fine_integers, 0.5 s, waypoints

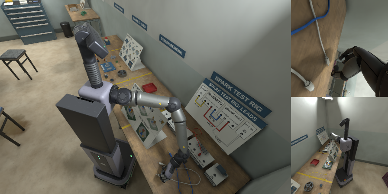R -173 -475 43, -6 63 -77, -100 -6 2, 13, tips 14 22 91, 14 57 92, 5 37 62, -8 34 55. Base. Camera -432 -428 986, 66 19 -73, 30 -95 3
-17310,-47509,4303,-18914,17856,6931,1283,1409,2153,9062,1427,5735,9180,520,3658,6195,-820,3416,5499,0,0,0

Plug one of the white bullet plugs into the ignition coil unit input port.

-17569,-47362,56,-18878,17608,6906,1309,1340,2068,9076,1423,5729,9169,566,3660,6191,-819,3416,5509,-14,17,0
